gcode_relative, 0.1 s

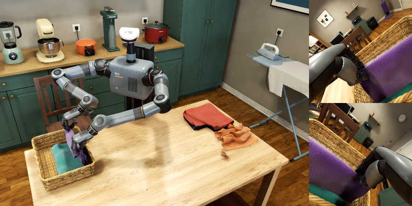R 524 -209 919, 19 -17 -97, 73 -63 26, 4, tips 10 30 123, 24 49 125, 6 53 127, -13 50 122. L 662 -47 918, 20 -17 -96, -73 63 -26, 6, tips 21 -28 124, 24 -51 125, 6 -49 126, -13 -48 121. Base. Camera 1532 722 1915, -80 -29 -53, -36 93 3

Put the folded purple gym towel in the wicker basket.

T1 G91 G1 X-0.8 Y0.1 Z-7.3 A0.0 B0.1 C-0.6 S0.0
T2 G91 G1 X-0.1 Y-0.3 Z-6.0 A0.0 B0.0 C0.0 S0.0
